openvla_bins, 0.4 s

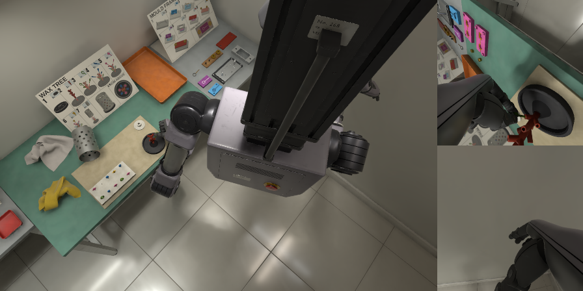R 673 -241 1392, -1 34 94, 95 -29 12, 96, tips 15 -12 123, 26 105 124, 5 106 125, -16 106 122, -40 102 103. L -312 -60 1486, -89 20 41, -24 56 -79, 0, tips 14 -40 125, 21 -49 125, 5 -44 66, -12 -42 59, -27 -39 54. Base. Camera 1432, 4 -39 -92

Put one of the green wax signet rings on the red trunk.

128 128 128 128 128 128 255 128 128 128 128 128 128 128 128 128 128 128 128 128 128 128 126 132 130 128 128 128 0 128 128 128 128 128 128 128 128 128 128 128 128 128 128 128 128 128 128
